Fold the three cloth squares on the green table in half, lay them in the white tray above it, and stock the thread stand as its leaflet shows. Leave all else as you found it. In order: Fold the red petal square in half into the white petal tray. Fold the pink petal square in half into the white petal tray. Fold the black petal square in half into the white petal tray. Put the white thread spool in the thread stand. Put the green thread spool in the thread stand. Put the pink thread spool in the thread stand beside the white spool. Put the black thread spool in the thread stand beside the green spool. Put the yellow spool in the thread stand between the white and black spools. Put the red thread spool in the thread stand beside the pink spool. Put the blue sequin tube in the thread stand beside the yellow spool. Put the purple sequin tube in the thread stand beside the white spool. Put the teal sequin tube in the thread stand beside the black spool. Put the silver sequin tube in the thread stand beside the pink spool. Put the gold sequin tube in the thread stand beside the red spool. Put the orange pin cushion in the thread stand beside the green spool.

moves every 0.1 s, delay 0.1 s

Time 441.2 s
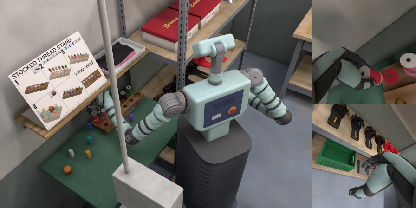C545 R610889626500600500455500589055t513505605i518573605m503573606e668836550 L395861587501600499595499469028t513482604i517443605m504441605e458841523

L502498506
L501498501
hold
Lt500491498i499506498m500504499
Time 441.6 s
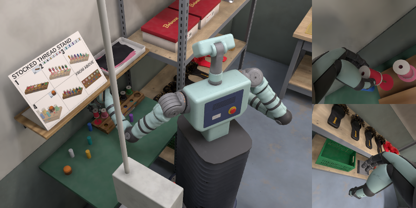C545 R610889626500600500455500589055t513505605i518573605m503573606e668836550 L395861591501600500594499466028t513482604i518443605m504441605e458841525

hold
hold
L501498499i500506499m500503499
hold
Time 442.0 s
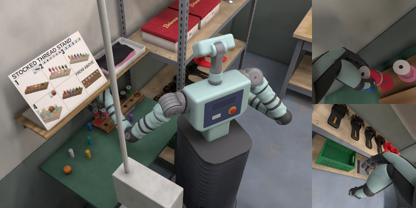C545 R610889626500600500455500589055t513505605i518573605m503573606e668836550 L395861590501600500594499466028t513483604i517443605m504441605e458841525

hold
L501500499
L501501499
L501503499
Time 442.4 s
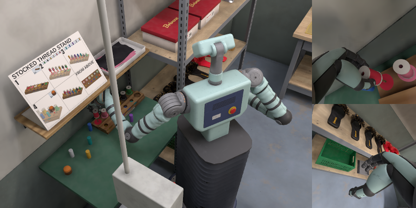C545 R610889626500600500455500589055t513505605i518573605m503573606e668836550 L395862590501600500594499466028t513483604i518443605m503441605e458841525

L501505499
L501506499
L501506499
L500507500
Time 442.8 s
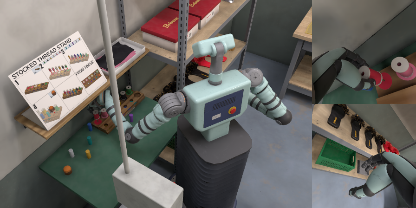C545 R610889626500600500455500589055t513505605i518573605m503573606e668836550 L395865590501600500594499466028t513483604i518443605m503441605e459842524

L500508500
L501509500
L501510500
L501511499
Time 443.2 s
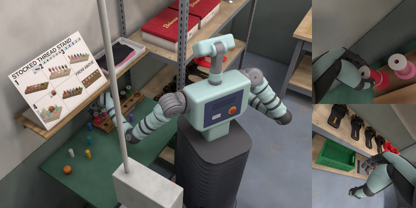C545 R610889626500600500455500589055t513505605i518573605m503573606e668836550 L395869590501600500594499466028t513483604i518443605m503441605e460842524

L501511499
L501509500
L501507500
L501504499
